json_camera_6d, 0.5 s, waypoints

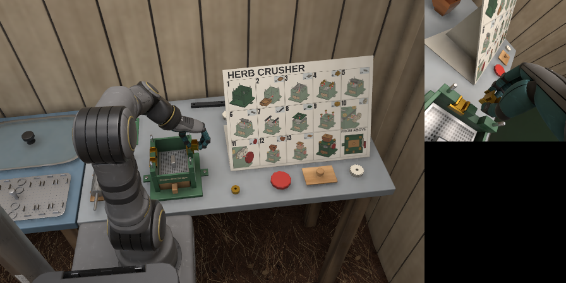R -47 7 1084, 5 66 75, 100 -5 -2, 16, tips 13 25 104, 17 53 105, 3 53 105. Base. Camera 956, -5 -66 -75
{"arm": {"position": [-0.047, 0.007, 1.084], "rotation": [-0.028, -0.753, 0.657, 0.998, -0.054, -0.019], "gripper": 0.016, "thumb": [0.013, 0.025, 0.104], "index": [0.017, 0.053, 0.105], "middle": [0.003, 0.053, 0.105]}, "base": [0.000, 0.000, 0.000]}

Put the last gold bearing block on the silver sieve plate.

{"arm": {"position": [-0.060, 0.020, 1.081], "rotation": [-0.099, -0.741, 0.664, 0.994, -0.105, 0.030], "gripper": 0.001, "thumb": [0.014, 0.038, 0.100], "index": [0.017, 0.045, 0.103], "middle": [0.003, 0.049, 0.103]}, "base": [0.000, 0.000, 0.000]}
